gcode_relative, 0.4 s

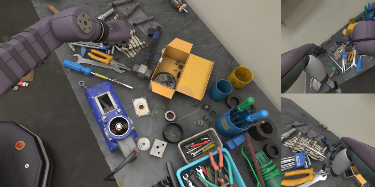R 808 31 96, 12 8 -99, 98 12 13, 0, tips 20 38 121, 19 51 122, 7 37 68, -9 36 60, -23 35 54. L 611 175 333, 0 0 -100, -100 0 0, 114, tips 15 24 137, 21 -109 141, 4 -109 140, -13 -110 136, -28 -111 118. Camera 622 -392 690, 26 33 -91, 87 -49 7

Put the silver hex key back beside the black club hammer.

T1 G91 G1 X32.3 Y4.5 Z-41.5 A-0.2 B-0.1 C0.1 S0.0
T1 M100 (thumb) 0.1 1.0 -0.6
T1 M100 (index) 0.2 -1.9 -1.4
T1 M100 (middle) 0.0 0.1 -1.0
T1 M100 (little) 0.0 0.8 -1.2
